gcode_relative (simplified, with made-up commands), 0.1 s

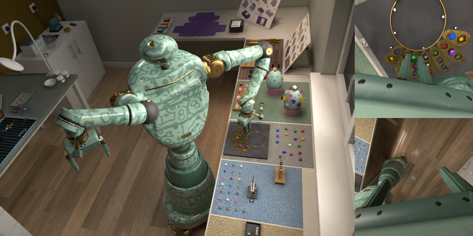R 362 -448 584, 0 0 -100, 0 -100 0, 110. L 145 379 68, 0 0 -100, 32 -95 0, 14. Base. Camera 1184 -343 1397, -70 21 -68, 43 89 -16

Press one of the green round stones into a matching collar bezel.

T2 G91 G1 X-3.6 Y-3.8 Z-2.4 A0.0 B0.0 C0.0 S0.5
